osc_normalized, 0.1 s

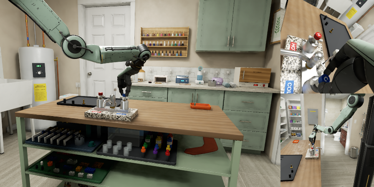R 565 -273 965, 1 1 -100, 32 95 1, 9, tips 20 37 149, 21 75 151, 8 54 75, -14 51 68. Base. Camera -340 -804 1143, 89 42 -17, 43 -90 2

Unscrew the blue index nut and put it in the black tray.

[0.000, 0.000, 0.000, 0.000, 0.000, 0.000, 1.00, -0.004, -0.022, 0.008, -0.004, 0.020, 0.007, 0.000, 0.000, 0.000, 0.000, 0.008, -0.008, 0.000, 0.000, 0.000]
